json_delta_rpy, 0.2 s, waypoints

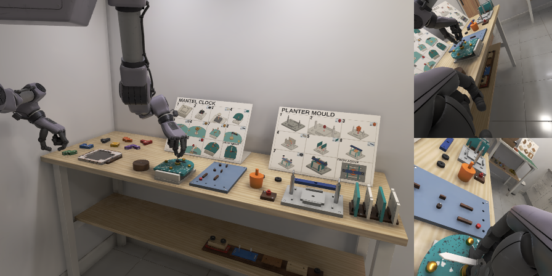R 378 -355 94, -1 0 -100, -77 -64 1, 8, tips 14 35 124, 21 56 126, 5 59 125, -12 43 55, -28 40 51. L 365 134 115, -14 -4 -99, 0 100 -4, 14, tips 15 -26 109, 23 -67 110, 5 -43 74, -11 -40 66, -27 -38 59. Base. Camera -797 -341 511, 95 -11 -28, -11 -99 2

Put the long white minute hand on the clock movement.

{"right": {"position": {"x": 0.9, "y": 1.4, "z": -9.7}, "rotation": {"roll": -0.9, "pitch": 0.7, "yaw": 0.0}, "grip": 0.00, "thumb": {"thumb_x": 1.5, "thumb_y": 9.5, "thumb_z": -2.8}, "index": {"index_x": -0.1, "index_y": -5.5, "index_z": -1.9}, "middle": {"middle_x": 0.0, "middle_y": -3.3, "middle_z": -2.0}, "ring": {"ring_x": 0.2, "ring_y": -0.4, "ring_z": 0.3}, "little": {"little_x": 0.3, "little_y": -0.4, "little_z": 0.4}}, "left": {"position": {"x": 0.1, "y": 0.2, "z": 0.1}, "grip": 0.15, "thumb": {"thumb_x": -0.6, "thumb_y": 0.4, "thumb_z": -0.9}, "index": {"index_x": 0.2, "index_y": 0.1, "index_z": -0.9}, "middle": {"middle_x": 0.0, "middle_y": -0.4, "middle_z": -0.3}, "ring": {"ring_x": -0.3, "ring_y": 0.1, "ring_z": -0.8}, "little": {"little_x": -0.1, "little_y": -0.3, "little_z": -1.4}}, "base": {"forward": 0.5, "left": -0.2, "turn_left": 0.0}}
